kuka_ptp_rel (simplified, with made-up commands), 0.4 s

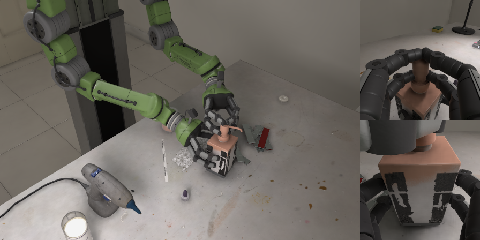R joints -22 -18 21 84 131 18 -49, 594 -44 66, 95 17 -25, 18 -98 0, 59, tips 19 -37 146, 18 38 146, -18 38 146, -18 -37 146. L joints -14 -14 25 88 69 -36 39, 597 -41 170, 76 -64 -12, -64 -77 0, 0, tips 19 7 144, 18 -4 143, -18 -12 146, -18 14 146. Torso joints 674. Camera 989 -619 782, -53 54 -65, 71 70 0

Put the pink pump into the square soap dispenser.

R: PTP_REL {A1 0.04, A2 0.09, A3 0.02, A4 -0.15, A5 0.11, A6 -0.04, A7 -0.08}
R: GRIP(44.1)
L: PTP_REL {A1 0.08, A2 0.42, A3 -0.85, A4 -0.40, A5 1.15, A6 0.36, A7 -1.52}
L: SET_thumb({thumb_x -0.7, thumb_y 2.0, thumb_z 0.9})
L: SET_index({index_x 0.0, index_y -2.5, index_z 1.9})
L: SET_middle({middle_x 0.0, middle_y -3.4, middle_z 2.6})
L: SET_ring({ring_x 0.0, ring_y 3.1, ring_z 2.5})
